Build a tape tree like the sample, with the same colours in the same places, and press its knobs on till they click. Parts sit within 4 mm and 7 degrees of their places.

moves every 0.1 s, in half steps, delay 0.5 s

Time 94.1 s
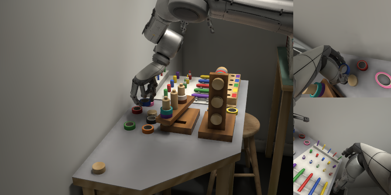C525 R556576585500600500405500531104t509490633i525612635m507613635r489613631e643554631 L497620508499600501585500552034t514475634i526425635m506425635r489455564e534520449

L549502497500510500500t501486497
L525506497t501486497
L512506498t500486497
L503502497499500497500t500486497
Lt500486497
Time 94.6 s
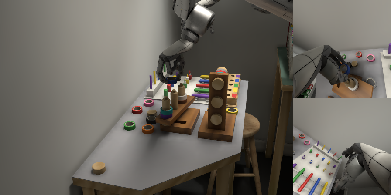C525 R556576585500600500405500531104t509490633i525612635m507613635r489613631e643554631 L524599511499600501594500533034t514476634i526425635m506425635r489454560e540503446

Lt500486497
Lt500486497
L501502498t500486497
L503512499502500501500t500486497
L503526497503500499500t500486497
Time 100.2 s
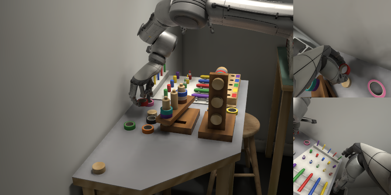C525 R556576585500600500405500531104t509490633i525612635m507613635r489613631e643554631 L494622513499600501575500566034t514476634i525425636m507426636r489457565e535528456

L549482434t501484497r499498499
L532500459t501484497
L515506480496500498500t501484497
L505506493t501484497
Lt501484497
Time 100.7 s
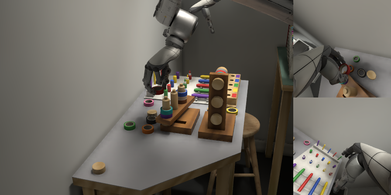C525 R556576585500600500405500531104t509490633i525612635m507613635r489613631e643554631 L511601491499600502579500561034t514476634i526425635m507426636r489455561e537506435

Lt501484497
Lt501484497
Lt501484497
L501500498t501484497
L499512497t501484496
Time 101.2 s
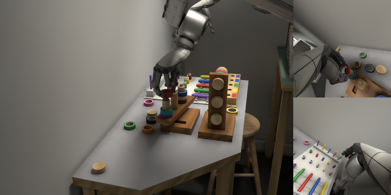C525 R556576585500600500405500531104t509490633i525612635m507613635r489613631e643554631 L516600484499600500579500561034t514476634i526425635m507426636r488453560e538503427

L497524497501500498500t501484496
L497538497t501484496
L500546496t501485497
L502544496t501485497
L502532496t502485497
L503516499t502484497
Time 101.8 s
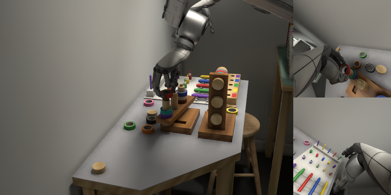C525 R556576585500600500405500531104t509490633i525612635m507613635r489613631e643554631 L516601484500600500579500561034t514476634i526425635m507426636r488453560e538503428

Lt502484497
Lt502484497
Lt502484497
Lt501488498i499505499m500506498
L502498496t500496500i500502500m500502500
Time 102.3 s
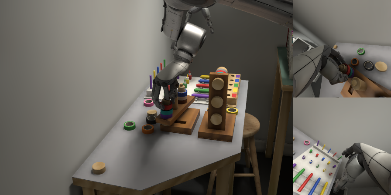C525 R556576585500600500405500531104t509490633i525612635m507613635r489613631e643554631 L516612483501600500579499561034t514476634i526425635m507426636r488453560e535510430

L502494496t500501500i500499500m500499500
L502476496
L501460498i500499500m500499500
L497456501t500500499i500499500m500499500
L489468506500496500500t500503500i500497500m500497500
L472496516500488500500t499506500i500494500m500493500r500502503e497508527
L457524525500482500500t499506500i500492500m500491499r500501505
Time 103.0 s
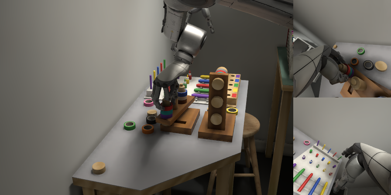C525 R556576585500600500405500531104t509490633i525612635m507613635r489613631e643554631 L516612483501600500579499561037t514477635i526424635m507424636r488453560e535510430

L455544520500484500500i499495500r500501506
L459554505500488500500m500497500r501501506
L461570484501490503500r501501505
L464582472501492503500r500502504
L472570473m500501500
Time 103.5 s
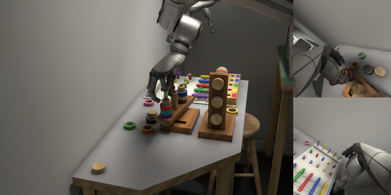C525 R556575585500600500405500531104t509490633i525612635m507613635r489613631e643554631 L512606486501600500576499565047t513482634i526419635m507419636r488454562e536507430

L482548480502498501500
L494524489502498501500t500499500r500500501
L499510493
hold
L501500498
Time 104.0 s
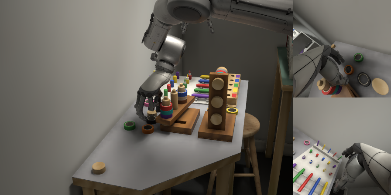C525 R556576585500600500405500531104t509490633i525612635m507613635r489613631e643554631 L501623485501600500569500572053t513484634i525415635m507414636r489456570e532520436

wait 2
L501510498499500502500t500498500i500502500m500502500
L501522498t501495500i500505500m500506500
L501528498t501492500i500508500m500509500
L502524496t501494500i500505500m500506500
L502514496i500505500m500506500
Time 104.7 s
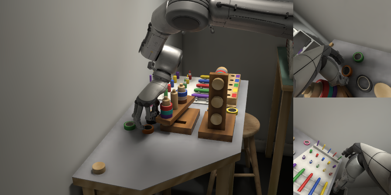C525 R556576585500600500405500531104t509490633i525612635m507613635r489613631e643554631 L499628483501600500568499573052t513484634i525415635m507415636r489457571e531525435

Lt500499500i500501500m500502500
Lt500494499i500503500m500503499r500500498
Lt501487498i500505499m499505498r500500497
L501496498t501486497i499506499m499506498r500500497
L503486499t501485497i499508499m500508498r500500497
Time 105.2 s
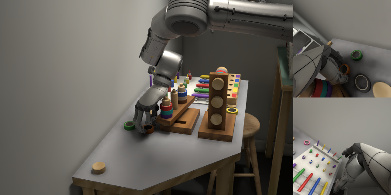C525 R556576585500600500405500531104t509490633i525612635m507613635r489613631e643554631 L499633483500600500568500573038t514477634i525422635m507423636r489457571e530528437

L504468506501504503500t501485497i499508498r500500497
L505448519501510503500t501486497i499509498r500500497
L517426542500520500500t501486497i499508498r500499497
L531410561500526500500t501485497r500499497
L550408568500528500500t501485497r500499497
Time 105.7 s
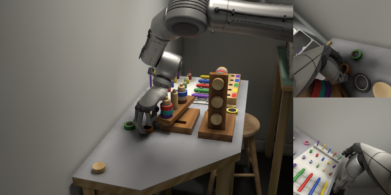C525 R556576585500600500405500531104t509490633i525612635m507613635r489613631e643554631 L499633483500600500568500573034t514475634i525424636m506425635r489457568e530529437

L561412567500526500500t501485496r500499497e526440532
L571418560500526500500t501485496
L576426551500524500500t501485497r500499499
L586450542500522500500t501485497r500499499
L591472536501522498500t501485497r500499499
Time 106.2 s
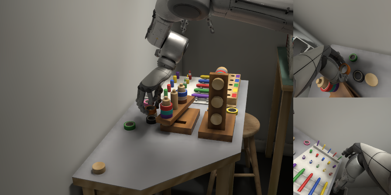C525 R556576585500600500405500531104t509490633i525612635m507613635r489613631e643554631 L503617493499600500578500562034t514475634i526425636m507425636r489456563e533518438

L572494525499516497500t501485497
L546504515498510499500t501485497
L522508505500504500500t500485497
L509506499t500485497
L502502496501500498500t500485497
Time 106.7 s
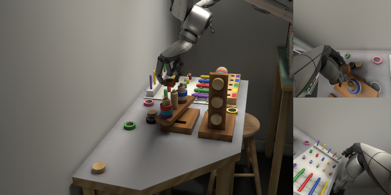C525 R556576585500600500405500531104t509490633i525612635m507613635r489613631e643554631 L523599508499600500590501544034t514475634i525425635m507425636r489454560e539504445

Lt500485497
L501498498t500485497
Lt500485497
Lt500485497
Lt500485497
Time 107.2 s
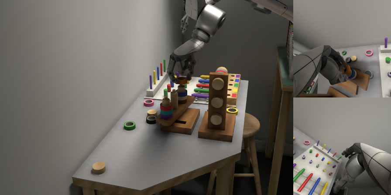C525 R556576585500600500405500531104t509490633i525612635m507613635r489613631e642554631 L531600511499600500593501537034t514475634i525425635m507425636r489454560e541503450

L502508496t500485497
L500524496499500502500t500485497
L500536496t500485497
L501538498t500485497
L502528496t500485497
L502512496500500500500t500485497
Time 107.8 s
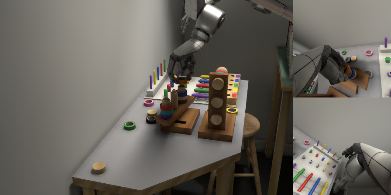C525 R556576585500600500405500531104t509490633i525612635m507613635r489613631e643554631 L531600511500600500593500537034t514475634i525425635m507425636r489454560e541503450

Lt500485497
Lt500485497
Lt500485497
Lt500491498i500504499m500504498
Lt500498500i500501500m500501500
